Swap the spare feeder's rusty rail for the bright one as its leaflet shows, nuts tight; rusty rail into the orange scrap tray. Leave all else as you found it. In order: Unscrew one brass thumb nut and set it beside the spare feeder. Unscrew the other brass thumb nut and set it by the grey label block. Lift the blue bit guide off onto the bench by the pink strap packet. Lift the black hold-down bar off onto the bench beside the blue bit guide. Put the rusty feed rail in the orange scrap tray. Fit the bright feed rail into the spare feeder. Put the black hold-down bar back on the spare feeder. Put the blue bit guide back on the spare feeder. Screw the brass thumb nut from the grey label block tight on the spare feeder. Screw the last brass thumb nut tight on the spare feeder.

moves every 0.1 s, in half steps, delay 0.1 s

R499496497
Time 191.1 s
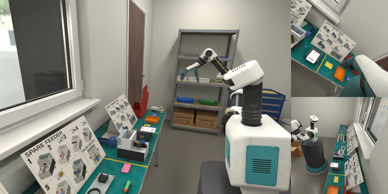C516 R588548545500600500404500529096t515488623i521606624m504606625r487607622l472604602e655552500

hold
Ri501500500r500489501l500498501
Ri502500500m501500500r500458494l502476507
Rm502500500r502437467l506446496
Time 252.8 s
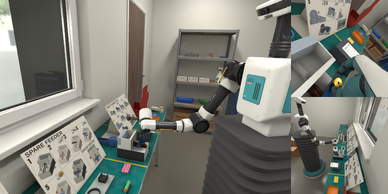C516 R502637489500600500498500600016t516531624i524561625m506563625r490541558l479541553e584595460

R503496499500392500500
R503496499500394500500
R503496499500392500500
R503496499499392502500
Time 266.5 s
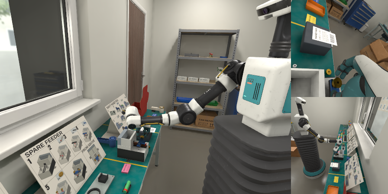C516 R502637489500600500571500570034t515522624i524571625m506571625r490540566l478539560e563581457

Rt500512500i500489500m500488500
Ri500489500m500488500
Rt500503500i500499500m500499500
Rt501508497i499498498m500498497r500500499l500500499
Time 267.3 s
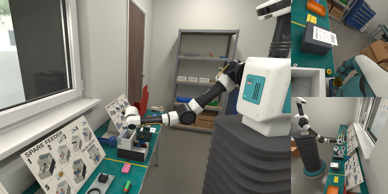C516 R502637489500600500570500572018t515532624i523564625m506565625r490540563l479540557e563581457

R504496498499424502500l500500498
R504496498502406501500r500500497l500500498
R503496499502398501500
R503496499500394500500r500501497l500501498
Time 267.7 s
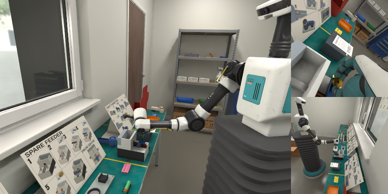C516 R502637489500600500519500598017t515532624i524564625m506564625r490540559l479540554e576591458

R503496499500394500500t501517494i499491497m499491497l500501498
R503496499502394501500t501520493i498490497m499490496l500501498
R502496501502394501500t502522492i498489497m500489496r499501499
R502496501500394500500m500490496
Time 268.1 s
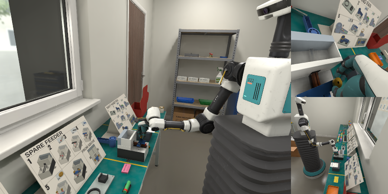C516 R503637489500600500444500583017t515532624i524563625m506563624r490541557l478541552e595598467

R502496501498394499500r499501499
R500496500498394499500t501523491r500502499
R500496500499398502500
R500496500497400501500
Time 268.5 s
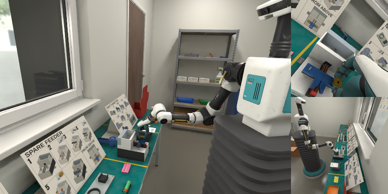C516 R503637490500600501402500520016t516532624i524563625m505562625r490543556l478542551e606594486

R498498499498406499500
R498498499499412497500
R498496499499416497500
R498496499498416496500
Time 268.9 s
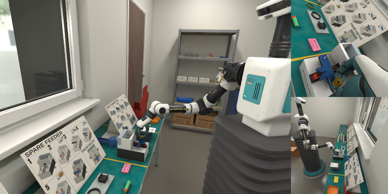C516 R503637490499600502412500453016t516532624i524563625m506563625r490543556l478542551e605584502

R498496499497416498500
R498496499497412498500t500522492i498489496
R498496499499408497500
R498496499499404497500
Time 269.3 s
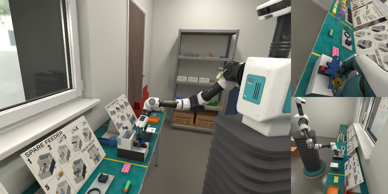C516 R503637490499600501456500410016t516532624i524563625m506563624r490543556l478542551e592579503

R498496499499402497500
R499496497499408497500
R500496496499424497500
R500496496499438497500
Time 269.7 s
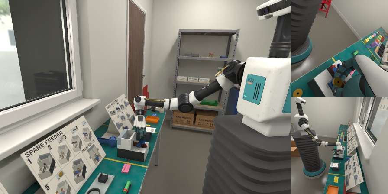C516 R502637490499600500523501403016t516532624i524564625m506563624r490543556l478542551e569575489

R502496497501446498500
R502494497501454498500t499521492i498487496
hold
R503494495501492498500
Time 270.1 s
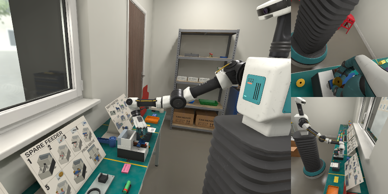C516 R502637490499600500554500416016t516533623i524564625m506564625r490543556l478542551e555566479

hold
hold
R503494495501502498500t499512496i499492498m500494498
R503496495501508498500t500502500i500499500m500499500
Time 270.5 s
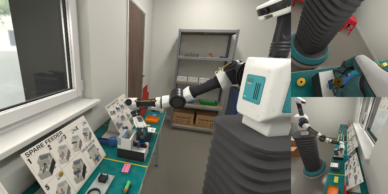C516 R502637490499600500557501418016t515533623i524564625m506564625r490543556l478542551e554565478

R502496497501524498500t500498500i500502500m500501500
R502496497500542500500t500497500i500504500m500503500
R504496498498562499500t500492500i499506500m500507500r500499501l500499501
R505496499497576501500t500492500i499506500m500507500r500500503l500499504
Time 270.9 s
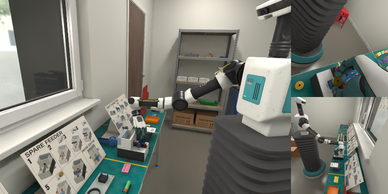C516 R502637490499600501538501407023t515530624i525568625m506567625r490543556l478542551e559569481

R508494498499586502500i499503500m500503500r500499504l500499503
R508490495498594499500r500497505l501499506
R506488494497598501500t500499501i500499500r500498505l501499504
R505488496497594501500r500499505l501499504
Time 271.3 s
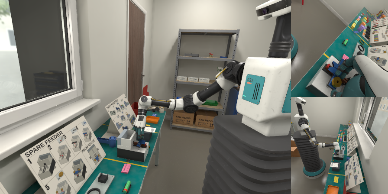C516 R502636490500600502475502403034t515523624i524572625m506571625r490541561l479540557e580578496

R505488496497590501500
R502490497497586501500r500500502
R500492496499584502500
R499496497499582502500
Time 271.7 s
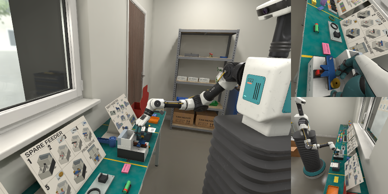C516 R503635490500600501426501433034t515522625i524571625m506571625r490540565l479539560e598579506

R499498497499584502500
R501498498500586500500
R501500498500592500500m500501501
R498502499501602498500m500502501
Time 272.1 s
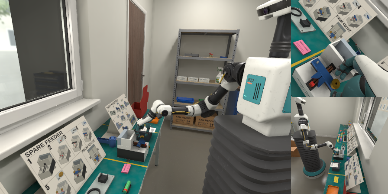C516 R503634489500600499401500487033t515522625i524571625m506570625r490540566l479539560e607587499

R497500498503608499500
R498502499503610499500
R499506497501610498500
R499508497501610498500
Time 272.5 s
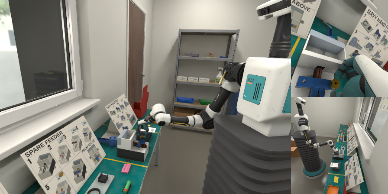C516 R503635490499600499426500567034t515522625i524571625m506572626r490540566l479539560e603597478

R499508497502608497500
R499506497502608497500
R500504496499608497500
R502500497499608497500
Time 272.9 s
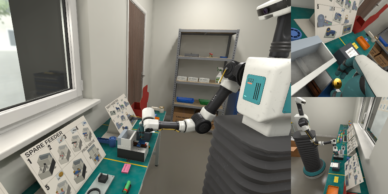C516 R502636490499600500485500599034t515522625i524571625m506572626r490540566l479539560e587596462

R502498497499608497500
R501494498501608498500
R503492499501576498500
R504492498499534497500
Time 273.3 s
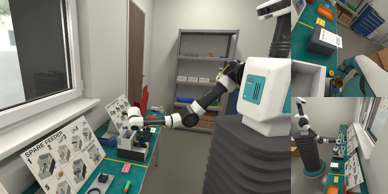C516 R502637489499600500560501580034t515522625i524571625m506572626r490540566l479539560e567585457

hold
hold
hold
hold
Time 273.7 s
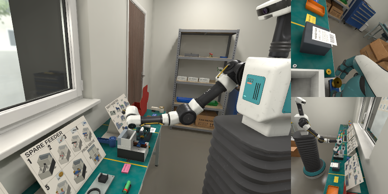C516 R502636489500600500572500570034t515522625i524571625m506572626r490540566l479539560e563581457

Rt500510500i500491500m500491500
Rt500513500i500488500m500487500
Rt500504499i500496499m500496499
Rt501508497i499497498m500497497r500500499l500500499
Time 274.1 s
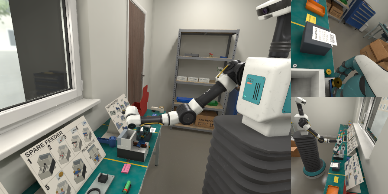C516 R502637489500600500572500570020t515530625i524565626m506565626r490540566l479539560e563581457

Rt502518494i498493497m500493496r500500497l500500497
Rt503525491i498488497m500488496
R503496499500492500500m500489496r500500497l501500497
R503496499500468500500t502523491i499488496m499488495r500500497
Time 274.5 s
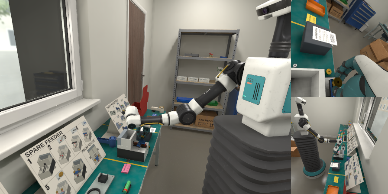C516 R502637489500600500571500570017t515532624i524564625m506564625r490540563l479539557e563581457

R504496498502440501500t502522492l501501498
R504496498502414501500t500515495i499493498m500492497r500500497l500501498
R503496499500402500500t500516495l500500498
R503496499500396500500i498492498r500501497l500500498
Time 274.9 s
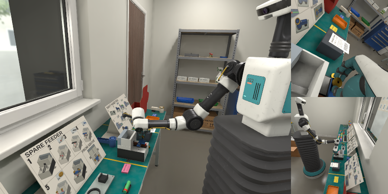C516 R502637489500600500529500596017t516532624i524563625m506564625r490540559l479540554e573589457

R503496499500394500500m500492497l500501498
R502496501502394501500t500518494
R502496501500394500500t501521492i498490497m500490496r499501499l500501499
R502496501500394500500t501524491i498489496l500501499
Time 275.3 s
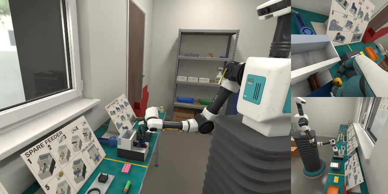C516 R503637489500600500454500589017t516531624i524563625m506563625r490541557l479541552e592597465

R500496500499394502500r500501499
R500496500499396502500r500502499
R500496500500396500500
R500496500500398500500
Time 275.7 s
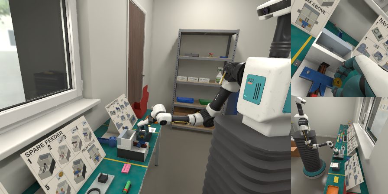C516 R503637490500600501405500531017t516532624i524563625m506563625r490543556l478542551e606596483

R500498500498402499500
R498498499497408498500
R498496499497414498500t499523491m499490495
R498496499498416499500
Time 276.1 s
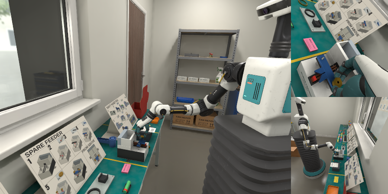C516 R503637490500600501408500462016t516532624i524563625m506563625r490543556l478542551e606585501

R498496499498416499500
R498496499498414499500
R498496499499412497500
R498496499499406497500
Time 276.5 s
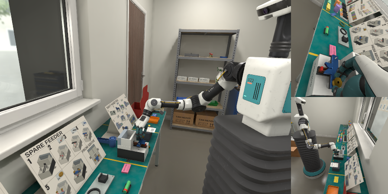C516 R503637490499600501441501419016t516532624i523563625m505563624r490543556l478542551e594580504

R498496499499404497500
R498496499499400497500
R499496497499412497500
R500496496499430497500t498521492i498487496m501490496
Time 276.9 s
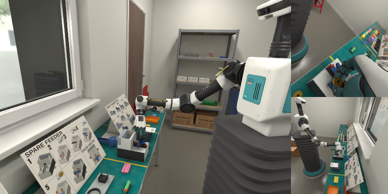C516 R502637490498600501515501401016t516533624i524564625m505563624r490543556l478542551e573576492

R500496496500442496500
R502496497500448496500
R503494495501462498500
R503494495501484498500
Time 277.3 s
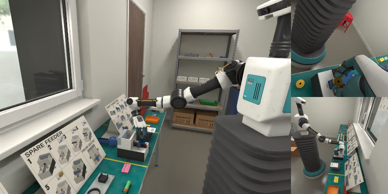C516 R502637490499600500554500416016t515533624i524564625m506564625r490543556l478542551e555566479

hold
hold
R503494495500502500500t500518494i498489497m500490497
R503494495500508500500t500508498i499495499m500496499
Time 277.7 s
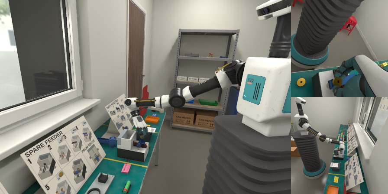C516 R502637490499600500557500418016t514533623i524564625m506564625r490543556l478542551e553564477

R503496495501524498500t500499500i500501500m500501500
R504496498501542498500t500497500i500503500m500502500
R504496498500562500500t500496500i500504500m500504500
R505496499497576501500t500491500i499506500m500507500r500498504l500499503
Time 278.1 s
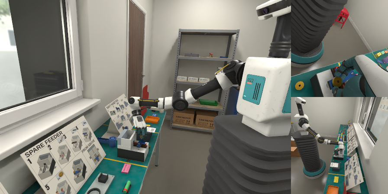C516 R502637490499600501538501407022t514531624i524568625m507567625r490543556l478542551e559569482

R507494497497586501500t501493500i499506500m500504500r500499503
R507490497498594499500i500502500r500498506l501498506
R506488494498598499500i500499500r500500504
R506488494497596501500r500500504l500500503
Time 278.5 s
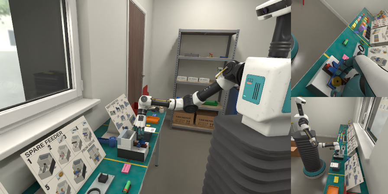C516 R502636490500600502484502401034t515523624i524573625m507572625r490541560l478540555e580578496

R503488495496590502500r500500502l500500502
R502490497497588501500t500499501r500500502
R502492497497586501500
R500496496497584501500r500499501l500500501
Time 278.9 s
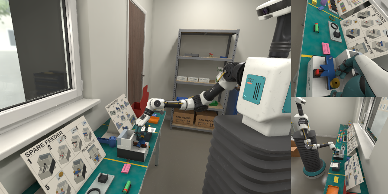C516 R503634490500600501421501438034t515522624i524571625m507571625r490541564l478539559e598579506

R500498496499584502500r500499501
R502498497500586500500r500499501
R501500498500594500500
R498500499500604500500
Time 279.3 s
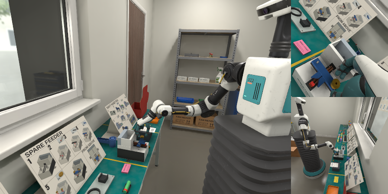C516 R503634489500600500401500487034t515522625i524571625m507571625r490540565l478539559e607587499

R498500499501608498500
R498502499501610498500
R499506497501610498500
R499508497501608498500
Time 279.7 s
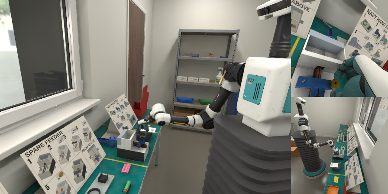C516 R503634490499600499426500567034t515522625i524571625m507571625r490540566l478539559e603597478

R499508497501608498500
R499508497501610498500
R500504496499608497500
R500500496499610497500
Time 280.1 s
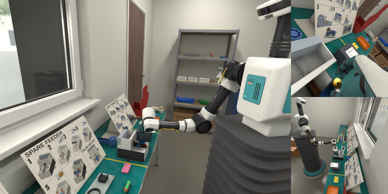C516 R502636490498600500495500600034t515522625i524571625m507571625r490540566l478539559e588596462

R502498497499608497500
R501494498500608496500
R503492499502578497500
R504492498501534498500
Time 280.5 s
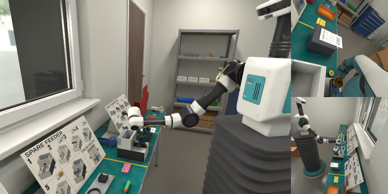C516 R502637490499600500566500575034t515522625i524571625m507571625r490540566l478539559e567585457

hold
hold
hold
hold
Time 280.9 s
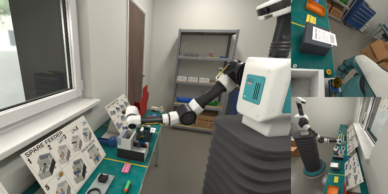C516 R502636489500600500571500570034t515522625i524571625m507571625r490540566l478539559e563581457

Rt500510500i500492500m500492500
Rt500513500i500488500m500488500
Rt500507499i500493500m500494500
Rt501507497i499498498m499497498r500500499l501500499
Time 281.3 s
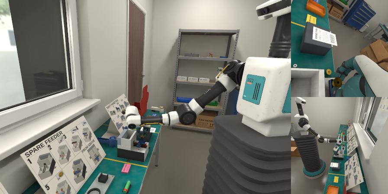C516 R502636489500600500571500570019t515530625i524564626m507564626r490540566l478539559e563581457

Rt502516494i499494497m499494496r500500497l501500497
Rt502520493i499492497m499492496
R503496499500494500500t501515495i499493498m500494497r500500497l501500497
R503496499500468500500t501515495i499492498m500493497r500500497
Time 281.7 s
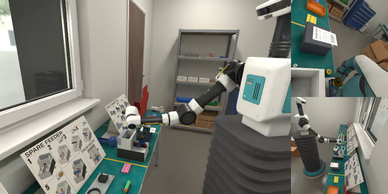C516 R502637489500600500571500571017t516532624i524564625m506564625r490540563l479539557e563581457

R503494499500440500500l500500498
R503496499500416500500r500500497l500500498
R503496499500402500500
R503496499502394501500t501516495r500501497l500501498
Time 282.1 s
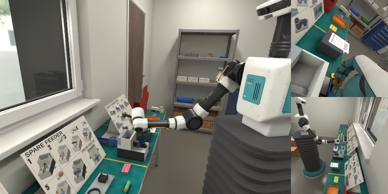C516 R502637489500600500530500596017t515532624i524564625m506564624r490540560l479539554e573589458

R503496499502394501500t501518494i498491497m500491497l500501498
R503496499500394500500t501521493i498490497m500490497
R503496499500394500500t502523491i498489496m500490496r499501499l500501499
R502496501499394502500l500501499
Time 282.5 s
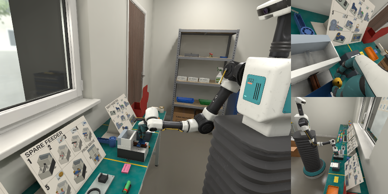C516 R503637489501600500454500589017t515532624i524563625m506563625r490541557l479540552e592597464

R502496501499394502500r500501499
R500496500500394500500r500502499
R500496500500396500500
R500496500497398501500
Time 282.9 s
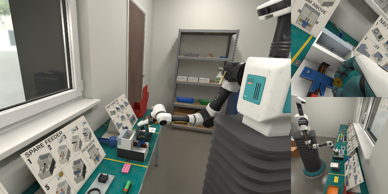C516 R503637489500600501405500531016t516532624i524563625m506563624r490543556l478541551e606596483

R500496500498402499500
R498496499498408499500t500522492
R498496499497414498500
R498496499497418498500
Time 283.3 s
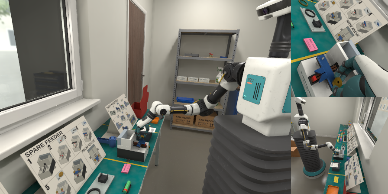C516 R503637490499600501408500461016t516532624i524564625m506563625r490543556l478541551e606585501

R498496499498418499500
R498496499498414499500
R498496499499410497500
R498496499499406497500
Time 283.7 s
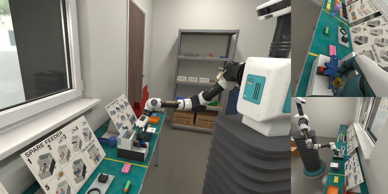C516 R503637490499600501448501415016t515532624i524563624m506563624r490543556l478541551e594580504

R498496499499404497500
R498496499499402497500
R499496497499412497500
R500494496499428497500
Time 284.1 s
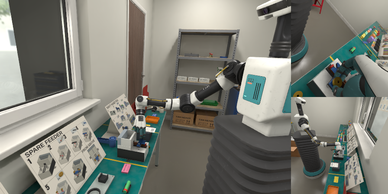C516 R503637490498600501507501400016t515533624i524564625m506564624r490543556l478541551e573576492

R500494496499440497500
R502494497500446496500
R503494495502466497500t499521492i498487496
R503494495501486498500
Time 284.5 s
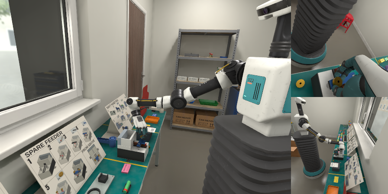C516 R502637490499600500555500416016t516533624i524564625m506564625r490543556l478541551e556566479

hold
hold
R503494495500504500500t500515495i498490498m500491497
R503494495500508500500t500505498i499497499m500497499
